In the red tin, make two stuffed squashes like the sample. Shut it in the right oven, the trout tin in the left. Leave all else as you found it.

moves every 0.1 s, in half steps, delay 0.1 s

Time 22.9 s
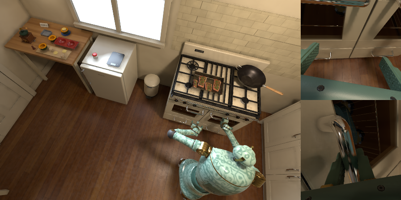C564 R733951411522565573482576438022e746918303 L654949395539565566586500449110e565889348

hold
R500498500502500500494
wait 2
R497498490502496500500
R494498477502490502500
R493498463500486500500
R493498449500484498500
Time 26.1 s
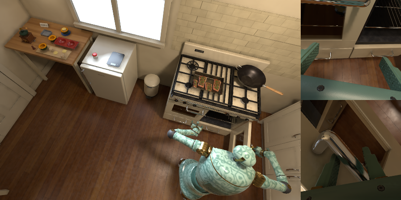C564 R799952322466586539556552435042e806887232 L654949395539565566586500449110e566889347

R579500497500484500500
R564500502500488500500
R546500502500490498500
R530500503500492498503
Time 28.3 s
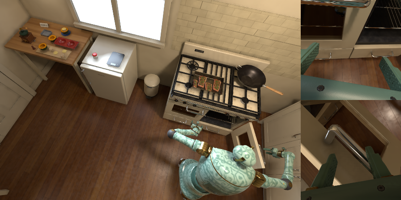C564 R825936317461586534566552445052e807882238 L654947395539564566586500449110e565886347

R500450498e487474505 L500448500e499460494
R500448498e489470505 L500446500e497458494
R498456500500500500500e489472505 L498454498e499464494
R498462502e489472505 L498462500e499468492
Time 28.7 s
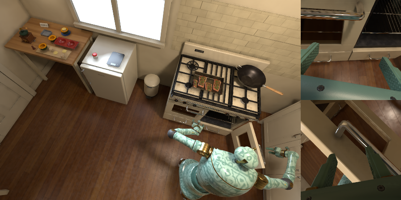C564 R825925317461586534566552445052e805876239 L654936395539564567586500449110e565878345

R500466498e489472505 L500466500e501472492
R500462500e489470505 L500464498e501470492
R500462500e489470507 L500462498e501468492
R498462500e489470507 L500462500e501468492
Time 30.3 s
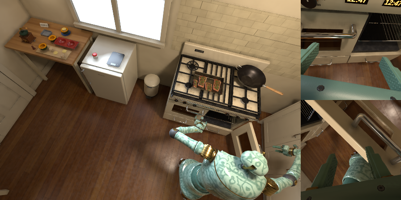C564 R825902317461586533565551444052e797857245 L654913395539564566586500449110e565857341

R475468514507502487540 L520456502
R445440531512502475540 L540416504
R429430533515502469540 L548400503
R429430533515504469522 L548404503
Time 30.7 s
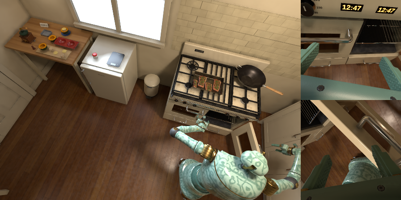C564 R817894321472588539571546446096e798856236 L659901395539564567586500449110e568857345

R430428536515502471500 L548404505502498498500
R432428536515502471500 L548404505
R430428536515502471500 L548402503
R430428536515502471500 L548404503502500498500
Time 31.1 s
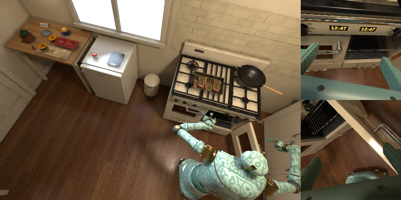C564 R802879329494587549579534449110e799854234 L670881396539563567587500450110e579859353

R430428536515502469500 L548404505
R432428536515502469500e499496552 L546404504
R432426536515502471500e496494566 L546402502
R432426536515502471500 L548404503502500498500
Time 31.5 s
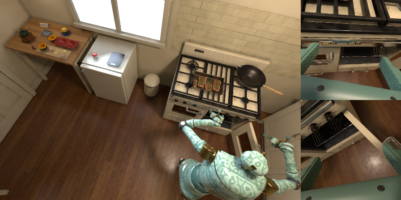C564 R787863337515580558584520450110e799852245 L680860397539562568586500450110e595856364

R430426536515502469500 L548404503
R430426534515502469500 L544412502
R430426534515502471500 L526442500
R435430532515502473500
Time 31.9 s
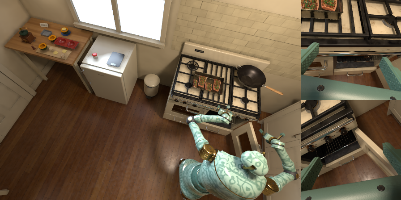C564 R773847344533567566587506450110e796845264 L690840398540561569586500450110e609847371

R456454520510502483500 L498498500502500498500
hold
L502498498
hold
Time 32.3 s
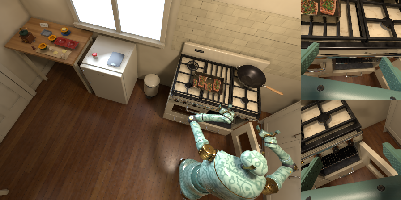C564 R765840348540560569586500449110e794840271 L690840398540560569586500450110e609847371

hold
R498498500
hold
R498498498 L498498498
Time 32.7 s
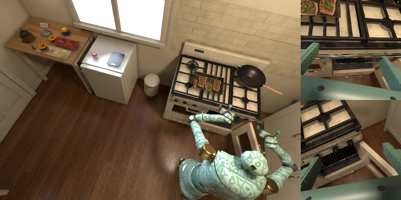C564 R765840348540560569586500450110e794840271 L690840398540560569586500450110e609847371

hold
R498498500
hold
L500500500
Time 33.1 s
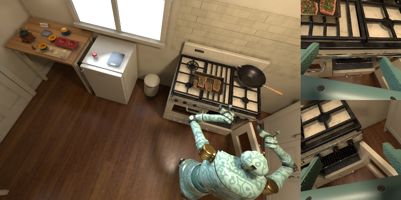C564 R765839348540560569586501450110e794840271 L690840397540560569586500450110e609847371

B500501500
B500504501
B500509502
B500515502
R498498500500500498500 B499521503
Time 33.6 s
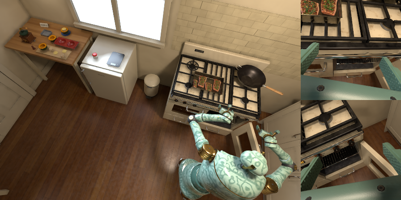C564 R763840349540560569587501450110e791840273 L687840399540560569587500450110e605847372

R498498500 B499526504
B499530505
B499534505
B499538506
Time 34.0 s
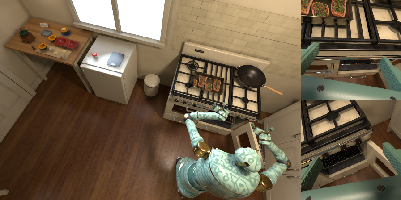C564 R751839356539560570587500451110e779840281 L675840405539560570587500451110e592847377

B499543507
B499546507
B499550507
B499553508
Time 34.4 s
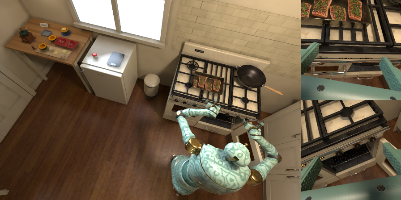C564 R732839367538560571588500453110e761840293 L655840414537560570588500453110e572847385

B499555509
B498557509
B498559509
B498561509
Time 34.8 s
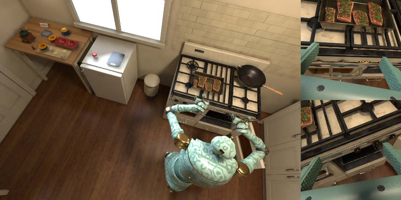C564 R707839381536560572589500455110e738840308 L629840426535560571589500455110e546847395

B498562510
B498562510
B498562510
B499562510
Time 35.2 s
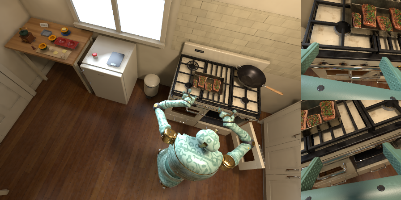C564 R679839395534560573591500458110e712840323 L599840437533560572591500458110e518847404

B499561509
B498561509
B498559509
B498556509
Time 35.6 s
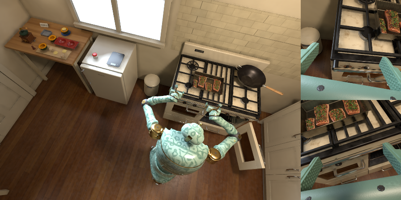C564 R651839408532560574592500460110e686840337 L570840448531560573592500461110e490847412

B499553509
B499551508
B499548507
B499545507
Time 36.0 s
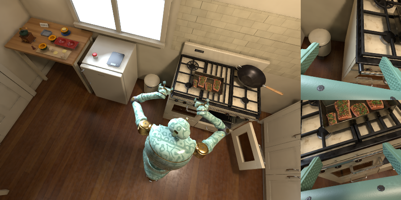C564 R627839418530560574593500463110e664840348 L545840457529560574593500463110e466847419

B499541507
B499537506
B499532505
B499527504
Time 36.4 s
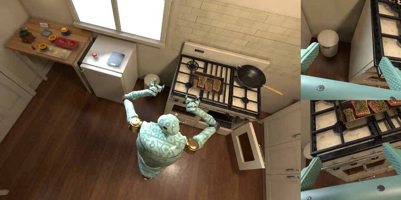C564 R608839426528560575594500465110e648840356 L526840463528560575594500465110e449847423

B499523503
B500518503
B500513502
B500507501
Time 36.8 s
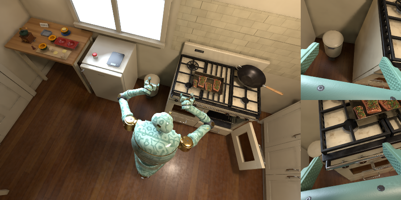C564 R598839430528560575594500466110e640840359 L515840466527560575594500466110e440847425

hold
B500502500
B500505500
B501508500
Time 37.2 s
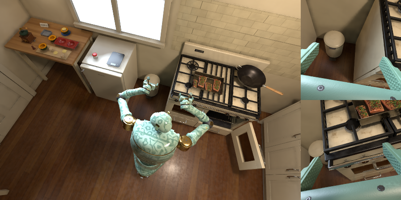C564 R597839430528560575594500466110e639840360 L514840466527560575594500466110e439847425

B501510501
B501513501
B502517500
B502520500
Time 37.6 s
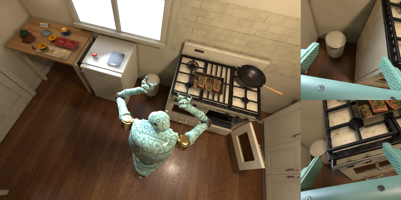C564 R593839432527560575594500466110e633840363 L509840468527560575594500466110e433847428

B502522501
B503524501
B503527501
B503531501
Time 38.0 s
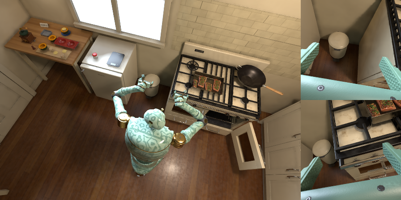C564 R583839437527560575594500466110e624840368 L500840473527560575594500466110e424847432

B503533501
B504535501
B504538501
B504541501
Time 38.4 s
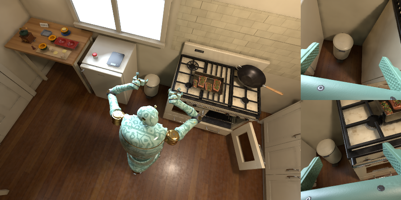C564 R569839444527560576594500466110e609840375 L486840479527560575594500466110e409847439

B505543502
B505545502
B505547501
B505550501
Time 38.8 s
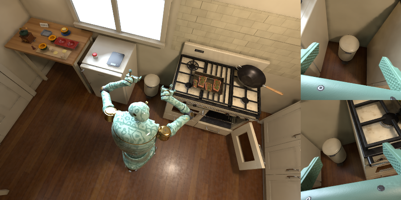C564 R551839453527560576594500467110e592840384 L468840488526560575594500467110e391847447

B505552502
B505554502
B506555502
B506557502
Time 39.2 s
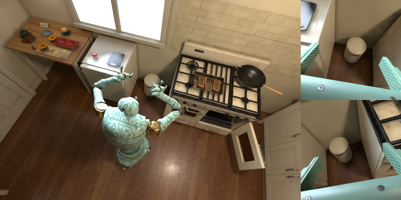C564 R530839463526560576594500467110e570840395 L446840497526560575595500467110e369847456

B506559502
B506561502
B507562502
B507563502
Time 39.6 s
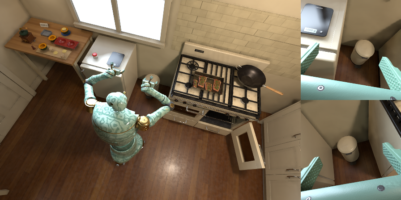C564 R505839474526560576595500468110e546840406 L421840508525560576595500468110e344847467

B507565502
B507566502
B507567502
B507567502
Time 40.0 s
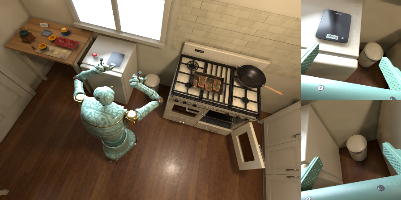C564 R478839487525560576595500468110e519840419 L395840520525560576595500469110e317847479

B507568502
B507569502
B507569502
B507570503
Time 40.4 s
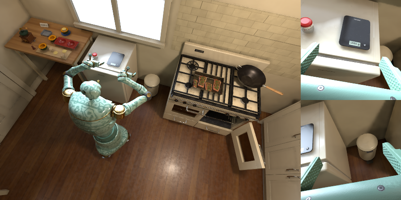C564 R450839500525560576595500469110e491840432 L366840532524560576595500469110e289847491

B507570503
B507571502
B507570502
B507570502
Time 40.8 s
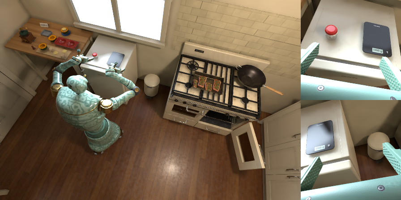C564 R421839513524560576595500470110e462840446 L337840545524560576595500470110e260847502

B507570502
B507570502
B507569502
B507568502
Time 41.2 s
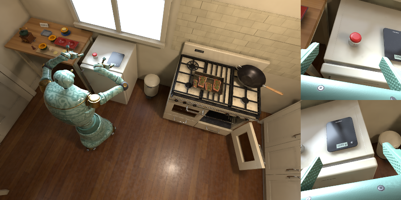C564 R392839525524560577595500470110e434840458 L307840557523560576596500470110e231847514

B507567502
B507567503
B507566502
B507564502
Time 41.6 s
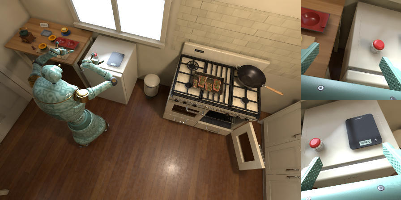C564 R364839537523560577596500471110e406840471 L279840568523560576596500471110e203847525

B507563502
B506563502
B506561502
B506559502
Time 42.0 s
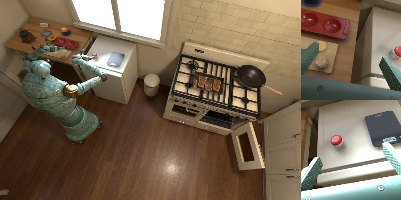C564 R338839548523560577596500471110e381840482 L253840579522560576596500472110e177847535

B506558502
B506557502
B506555502
B505552502
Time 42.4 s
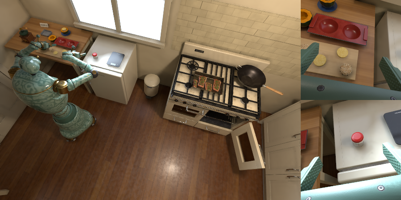C564 R313839559522560577596500472110e357840492 L228840589522560577596500472110e153847544

B505550501
B505548501
B505545502
B504543502
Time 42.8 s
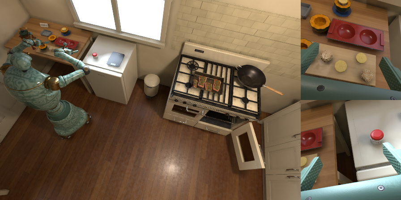C564 R293839567522560577596500472110e337840501 L207840597522560577596500473110e133847551

B504542501
B504539501
B504536501
B504534501
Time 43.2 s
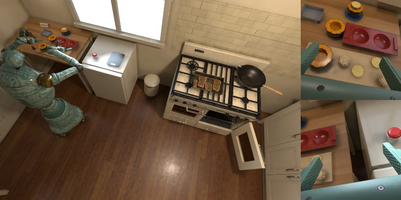C564 R275839574522560577596500473110e321840507 L190840603521560577596500473110e117847557

B504532501
B503528501
B502525501
B502523501
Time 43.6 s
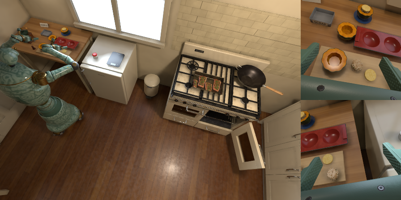C564 R263839579522560577596500473110e309840513 L177840608521560577596500473110e105847562

B502520501
B502517500
B502515500
B501512500
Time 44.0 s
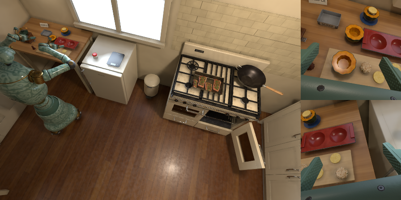C564 R255839582521560577596500473110e302840516 L169840611521560577596500473110e097847565

B501509501
B501505501
B500502500
hold
